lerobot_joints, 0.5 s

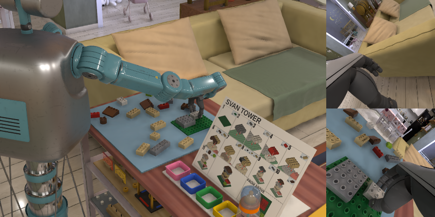R joints 47 48 -19 34 86 -77 -89, 493 -521 835, 0 0 -100, 62 78 0, 29, tips 16 22 124, 21 66 125, 4 66 125. L joints 54 17 -37 81 20 -81 32, 625 162 947, 0 0 -100, -100 0 0, 73, tips 15 -3 124, 21 -91 125, 4 -91 125. Torso joints 338. Base. Camera -1199 -839 1852, 83 23 -50, 27 -96 1
{"right_j1.pos": 47.2, "right_j2.pos": 47.6, "right_j3.pos": -18.9, "right_j4.pos": 33.7, "right_j5.pos": 86.1, "right_j6.pos": -76.7, "right_j7.pos": -89.5, "right_grip.pos": 30, "right_thumb_x.pos": 15.7, "right_thumb_y.pos": 22.3, "right_thumb_z.pos": 124.3, "right_index_x.pos": 20.9, "right_index_y.pos": 66.1, "right_index_z.pos": 125.2, "right_middle_x.pos": 4.4, "right_middle_y.pos": 66.0, "right_middle_z.pos": 125.0, "left_j1.pos": 54.1, "left_j2.pos": 16.9, "left_j3.pos": -37.1, "left_j4.pos": 81.0, "left_j5.pos": 20.4, "left_j6.pos": -80.7, "left_j7.pos": 32.0, "left_grip.pos": 76, "left_thumb_x.pos": 15.1, "left_thumb_y.pos": -2.6, "left_thumb_z.pos": 124.3, "left_index_x.pos": 21.0, "left_index_y.pos": -90.9, "left_index_z.pos": 125.1, "left_middle_x.pos": 4.3, "left_middle_y.pos": -90.8, "left_middle_z.pos": 125.2, "t1.pos": 338.1, "forward.pos": 0.0, "left.pos": 0.0, "turn_left.pos": 0.0}

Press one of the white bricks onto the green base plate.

{"right_j1.pos": 46.0, "right_j2.pos": 48.6, "right_j3.pos": -18.5, "right_j4.pos": 36.8, "right_j5.pos": 86.4, "right_j6.pos": -77.1, "right_j7.pos": -87.3, "right_grip.pos": 58, "right_thumb_x.pos": 15.5, "right_thumb_y.pos": 7.4, "right_thumb_z.pos": 124.3, "right_index_x.pos": 20.9, "right_index_y.pos": 82.4, "right_index_z.pos": 125.2, "right_middle_x.pos": 4.4, "right_middle_y.pos": 82.2, "right_middle_z.pos": 125.0, "left_j1.pos": 54.0, "left_j2.pos": 16.9, "left_j3.pos": -37.1, "left_j4.pos": 81.1, "left_j5.pos": 20.4, "left_j6.pos": -80.7, "left_j7.pos": 32.1, "left_grip.pos": 76, "left_thumb_x.pos": 15.3, "left_thumb_y.pos": -2.3, "left_thumb_z.pos": 124.3, "left_index_x.pos": 20.9, "left_index_y.pos": -91.2, "left_index_z.pos": 125.1, "left_middle_x.pos": 4.3, "left_middle_y.pos": -90.7, "left_middle_z.pos": 125.2, "t1.pos": 338.2, "forward.pos": -0.1, "left.pos": 0.0, "turn_left.pos": 0.0}
